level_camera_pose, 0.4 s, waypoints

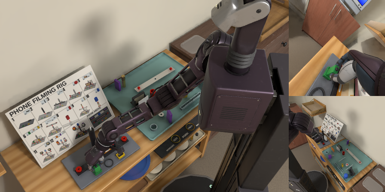R -214 1125 569, -3 100 1, -78 -2 -62, 11, tips 13 23 104, 14 56 105, 5 38 53, -9 36 47, -18 35 43. Base. Camera 1184, -1 76 65, 100 1 0
R446781392497600501422498438011t500500500i500500500m500500500r500500500l500500500 B500500500

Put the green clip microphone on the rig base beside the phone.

R446784392497600501422498438000t502517495i501484495r500499500l500499500
